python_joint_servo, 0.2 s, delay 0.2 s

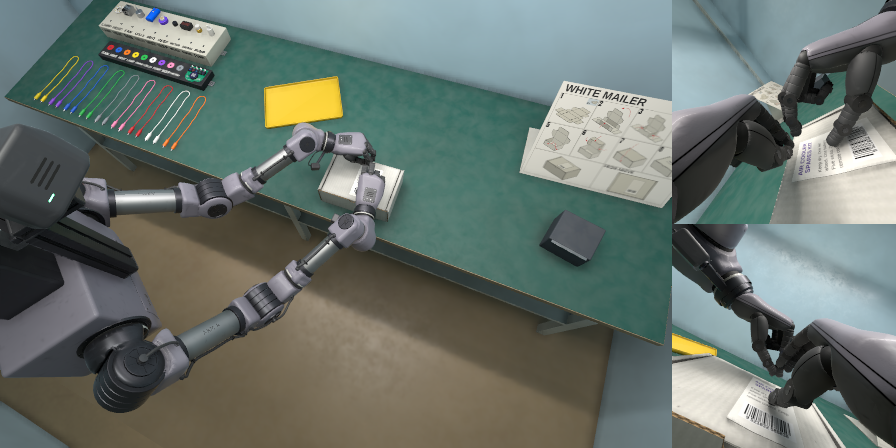R joints 37 -8 67 66 -43 -59, 731 -4 126, 50 61 -61, 53 34 78, 34, tips 11 14 126, 22 63 125, 5 63 125, -11 40 66, -27 37 60. L joints 48 -12 56 33 -49 -44, 765 28 118, 39 -31 -87, -67 55 -50, 0, tips 15 -44 122, 21 -53 126, 5 -48 124, -11 -41 62, -27 -38 56. Torso joints 469. Base. Camera 410 -473 1109, 14 37 -92, 82 -57 -10
right.servo_j([0.639, -0.146, 1.169, 1.148, -0.748, -1.038])
right.gripper.move(0.034)
right.move_thumb(0.011, 0.014, 0.126)
right.move_index(0.022, 0.063, 0.125)
right.move_middle(0.005, 0.063, 0.125)
right.move_ring(-0.011, 0.040, 0.066)
right.move_little(-0.027, 0.037, 0.060)
left.servo_j([0.834, -0.207, 0.980, 0.568, -0.855, -0.761])
left.gripper.move(0.000)
left.move_thumb(0.015, -0.044, 0.122)
left.move_index(0.021, -0.053, 0.126)
left.move_middle(0.005, -0.048, 0.124)
left.move_ring(-0.011, -0.041, 0.062)
left.move_little(-0.027, -0.038, 0.056)
torso.move(0.469)
base.move(0.000, 0.000, 0.000)

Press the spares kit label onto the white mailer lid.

right.servo_j([0.635, -0.154, 1.210, 1.092, -0.766, -0.979])
right.gripper.move(0.019)
right.move_thumb(0.015, 0.029, 0.125)
right.move_middle(0.005, 0.064, 0.124)
left.servo_j([0.840, -0.209, 1.002, 0.551, -0.878, -0.737])
left.move_thumb(0.015, -0.044, 0.123)
left.move_index(0.021, -0.050, 0.125)
left.move_middle(0.005, -0.049, 0.124)
left.move_ring(-0.011, -0.041, 0.061)
left.move_little(-0.027, -0.038, 0.055)
